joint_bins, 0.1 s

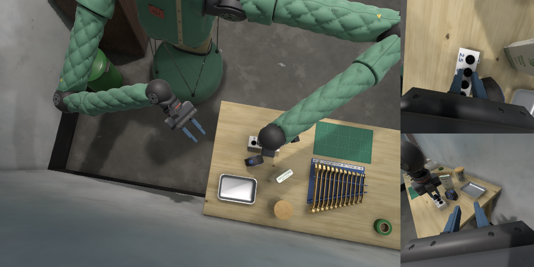R joints 64 17 -64 129 -145 68 41, 590 239 166, 48 78 -40, 86 -52 2, 31. L joints -18 103 15 128 88 -88 -44, 544 523 51, -2 21 -98, 100 7 -1, 21. Torso joints 466. Camera 693 274 1002, -13 -4 -99, -24 97 0

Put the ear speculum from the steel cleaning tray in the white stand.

128 128 128 128 128 128 128 71 127 128 128 128 128 129 128 41 128
